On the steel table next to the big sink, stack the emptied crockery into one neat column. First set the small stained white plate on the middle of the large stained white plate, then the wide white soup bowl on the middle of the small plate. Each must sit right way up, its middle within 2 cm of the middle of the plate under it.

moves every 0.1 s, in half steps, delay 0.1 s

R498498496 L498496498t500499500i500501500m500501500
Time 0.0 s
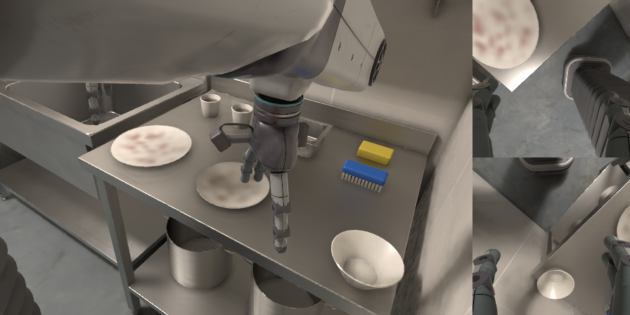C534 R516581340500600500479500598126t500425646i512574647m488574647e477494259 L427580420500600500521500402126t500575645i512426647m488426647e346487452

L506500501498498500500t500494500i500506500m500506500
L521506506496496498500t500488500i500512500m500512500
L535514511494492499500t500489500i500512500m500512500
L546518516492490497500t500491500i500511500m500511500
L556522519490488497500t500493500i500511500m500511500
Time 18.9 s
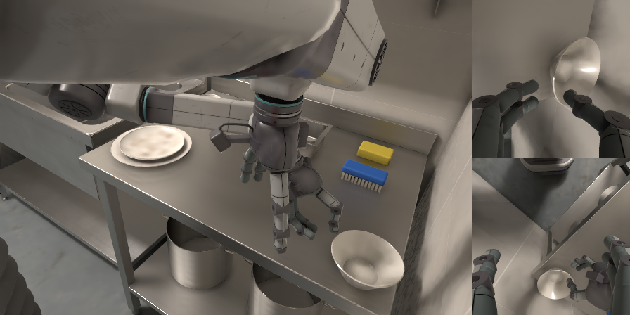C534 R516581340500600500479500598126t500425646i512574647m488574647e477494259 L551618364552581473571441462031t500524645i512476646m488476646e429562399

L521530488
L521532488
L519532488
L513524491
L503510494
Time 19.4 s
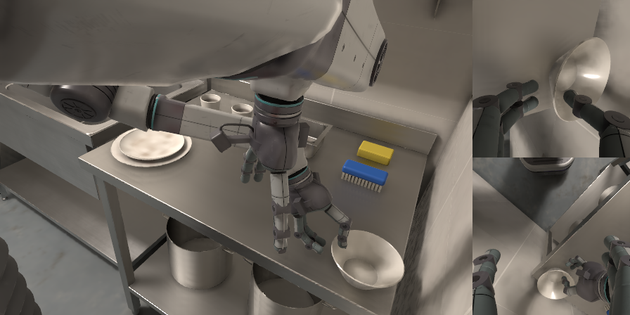C534 R516581340500600500479500598126t500425646i512574647m488574647e477494259 L557627361552581472572441462031t500524645i512476646m488476646e436557389

hold
hold
hold
hold
L496496500
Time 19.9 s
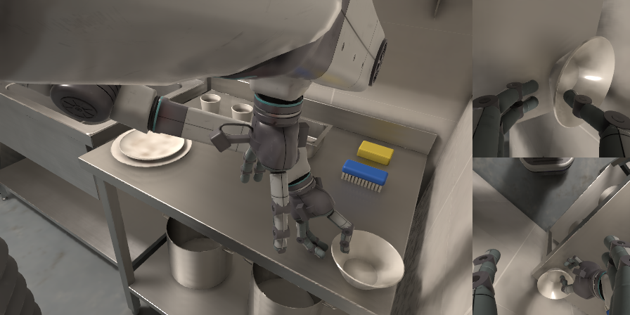C534 R516581340500600500479500598126t500425646i512574647m488574647e477494259 L558628361552581472572441462031t500524645i512476646m488476646e436557388

L494496501
hold
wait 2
Lt500496500i500504500m500504500
hold
Lt500496500i500504500m500504500
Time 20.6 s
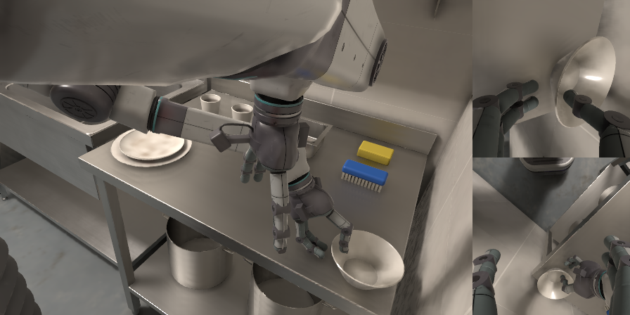C534 R516581340500600500479500598126t500425646i512574647m488574647e477494259 L557628361552581472572441462028t500522645i512478646m488478646e436557389

Lt500496500i500504500m500504500
Lt500496500i500504500m500504500
Lt500496500i500504500m500504500
Lt500496500i500504500m500504500
Lt500499500i500504500m500504500
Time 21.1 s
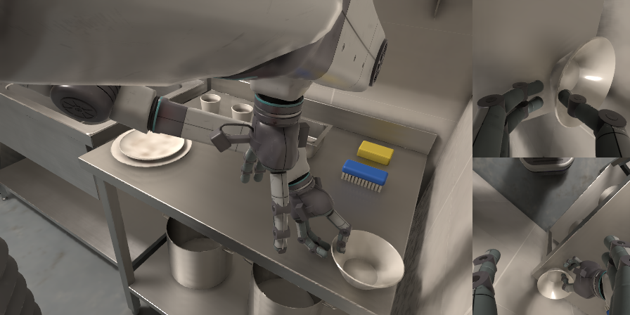C534 R516581340500600500479500598126t500425646i512574647m488574647e477494259 L557628361552581472572441462016t500517645i512483646m488484646e436557389

Lt500501500i500504500m500504500
Li500504500m500504500
Lt500501500i500504500m500504500
Li500504500m500504500
Li500504500m500504500
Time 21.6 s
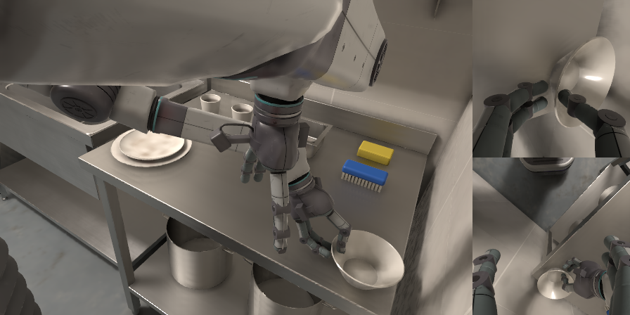C534 R516581340500600500479500598126t500425646i512574647m488574647e477494259 L557628361552581472572441462011t500518645i512490646m488490646e436557389

Li500504500m500505500
Li500505500m500505500
Lt500497499i500501499m500501499
Lt500489496i500507497m500506497
Lt500496500i500502500m500501500
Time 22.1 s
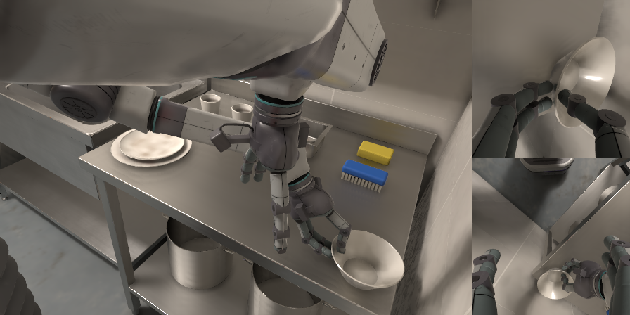C534 R516581340500600500479500598126t500425646i512574647m488574647e477494259 L557628361552581472572441462005t500517645i512494646m488495646e436557389

Lt500494498i500504499m500505499
Lt500486494i500511495m500511495
Lt500478488i500517491m500517491
hold
L496488498500500498500t500478489i500516492m500516492
L496478498497500492500
L498462500493500487500t500478489
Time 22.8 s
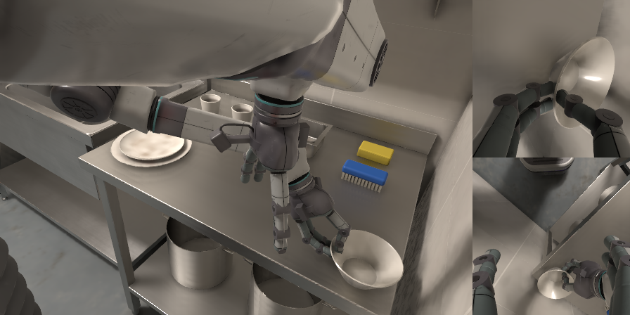C534 R516581340500600500479500598126t500425646i512574647m488574647e477494259 L557627361552580472571441462000t500513644i512497645m488498645e434559390

L498448500491498485500i500516491
L489436507493500485500e466526529
L472430523493502485500
L451446542493504489500
L431470560495506492500
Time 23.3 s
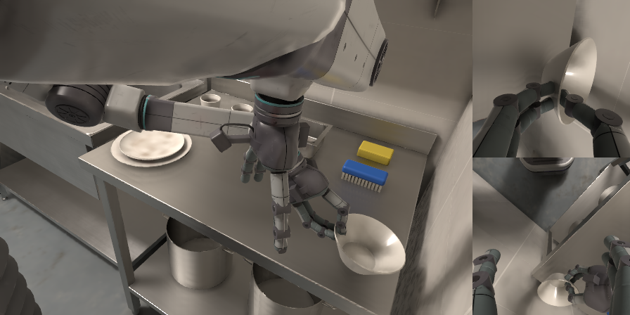C534 R516581340500600500479500598126t500425646i512574647m488574647e477494259 L554613364562571467563430466000t500514645i512498645m488498645e422567402

L420488571498506496500
L418494573498506498500
L420496571498508500500t500476487i500515493m500515492e430514550
L420496573500508500500e430510546
L420496573500506498500
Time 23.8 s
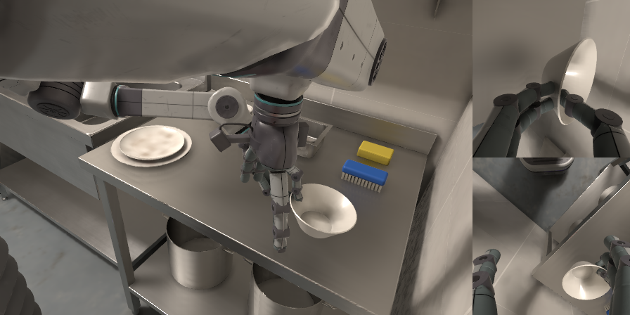C534 R516581341500600500479500598126t500425646i512574647m488574647e477494259 L532611384561570462560428464000t500514645i512498645m488498645e401572419

L418496573500506498500
L418496573498506498500
L418494573498508500500
L420496571500508500500
L420496571500506498500e432486526
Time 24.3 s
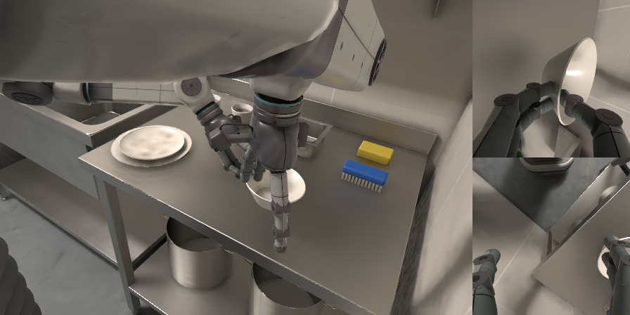C534 R516581341500600500479500598126t500425646i512574647m488574647e477494259 L510611405558570458557428460000t500514645i512498645m488498645e380569432

L420496571500506498500e432486522
L418494573500506500500
L418496573498506500500
L420496573498508498500
L420496571500508498500
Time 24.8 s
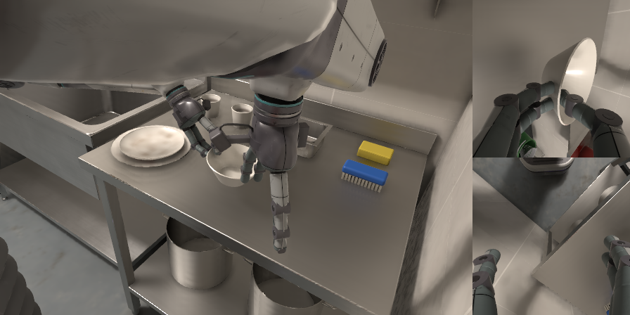C534 R516581340500600500479500598126t500425646i512574647m488574647e477494259 L488611425556570455555428457000t500514645i512498645m488498645e361563438

L418496571500506500500
L420496571500506500500e454484504
L420496571500506500500
L420496569498506500500
L420496571498506498500
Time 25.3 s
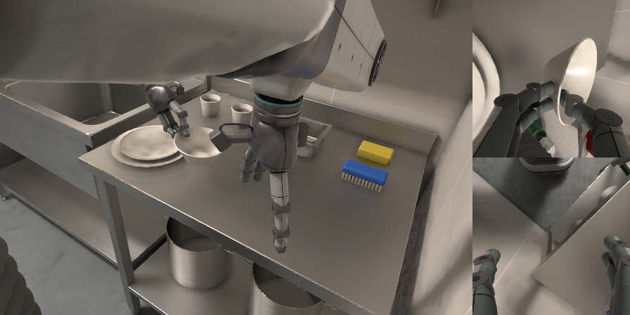C534 R516581340500600500479500598126t500425646i512574647m488574647e477494259 L466611446553570452552428453000t500514645i512498645m488498645e347556440

L420496571500506498500
L418496573500506500500
L418496571500508500500
L418496571500508500500
L425498565498506500500
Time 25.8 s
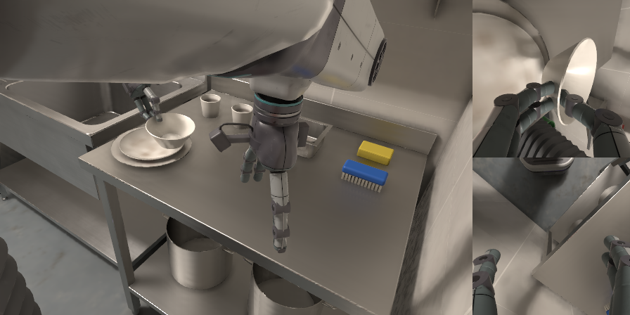C534 R516581341500600500479500598126t500425646i512574647m488574647e477494259 L444611467550570449548428450000t500514645i512498645m488498645e340552441

L433504558498504500500
L451512540500504500500
L472518523
L489516507
hold
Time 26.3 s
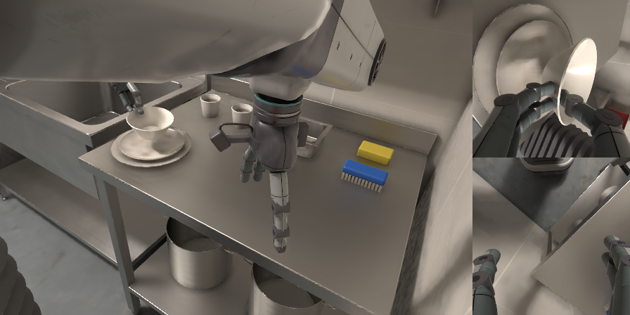C534 R516581341500600500479500598126t500425646i512574647m488574647e477494259 L431615479548569447547428449000t500514645i512498645m488498645e341551442

hold
L498494496t500475486m500514493
hold
hold
hold
L500494496498500498500
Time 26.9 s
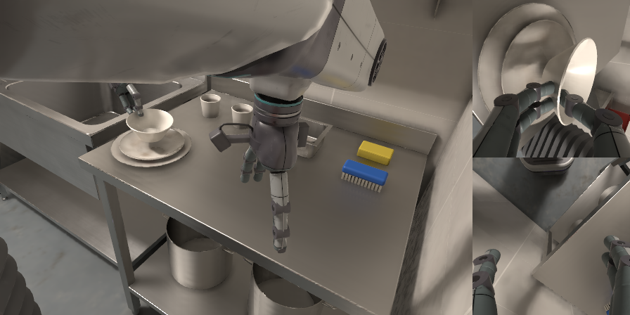C534 R516581341500600500479500598126t500425646i512574647m488574647e477494259 L431616479548570447547428449000t500514645i512498645m488498645e341551442

hold
hold
hold
L498506496504500502500
L497516494506500505500
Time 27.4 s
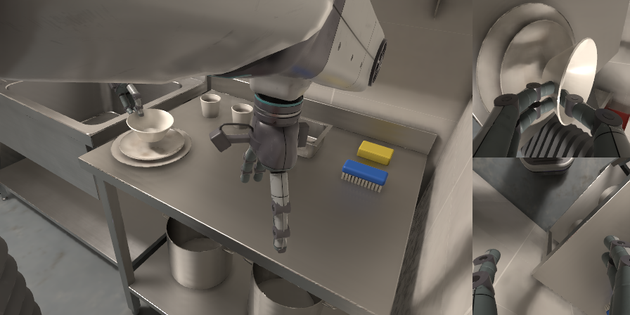C534 R516581341500600500479500598126t500425646i512574647m488574647e477494259 L431617479548570447547429448000t500514645i512498645m488498645e341551442

L497518494509500507500
L500516496509500507500
L500514496509500507500
L498508496509500507500
L497506494509500507500
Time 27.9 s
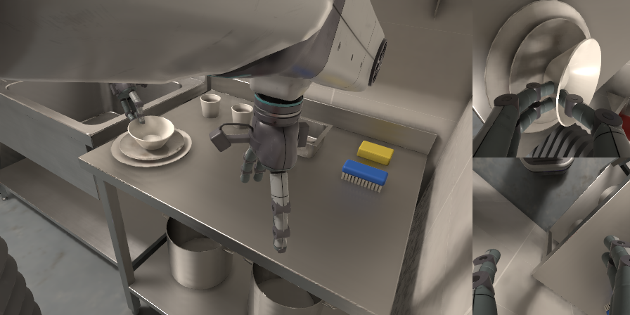C534 R516581340500600500479500598126t500425646i512574647m488574647e477494259 L431622478542578453552437442000t500513645i512498645m488498645e341550443

L498506496506500505500
L498500496504500504500
hold
hold
L498496498
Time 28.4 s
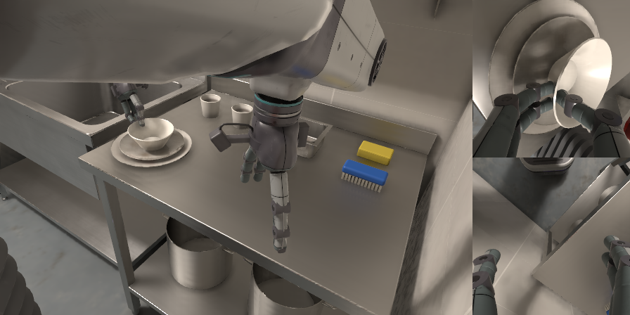C534 R516581340500600500479500598126t500425646i512574647m488574647e477494259 L431624478539581456555441440000t500513644i512497646m488498645e340549443

L498498498t500482491i500512494m500511495
Lt500494497i500504498m500504498
Lt500501500i500499500m500499500
Lt500501500i500499500m500499500
Lt500501500i500498500m500498500
Lt500502500i500498500m500498500
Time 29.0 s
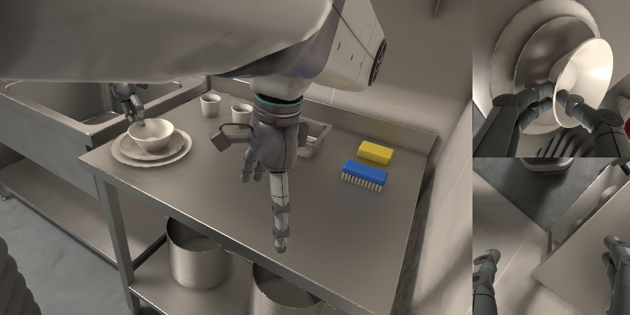C534 R516581340500600500479500598126t500425646i512574647m488574647e477494259 L431624478540581456554441440003t500515645i512495646m488495646e341549443

Lt500506500i500493500m500493500
Lt500512500i500484500m500484500
Lt500511500i500484500m500484500
Lt500506500i500488500m500488500
L498496496t500501500
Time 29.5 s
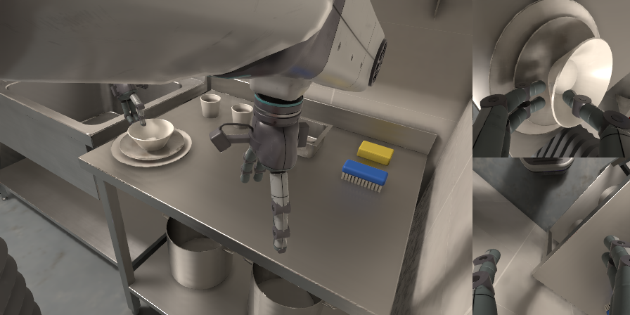C534 R516581340500600500479500598126t500425646i512574647m488574647e477494259 L431624478540581456554441440029t500526645i512480646m488480646e341549443

Lt500498500
hold
hold
L498494498
L498490498
L496486500
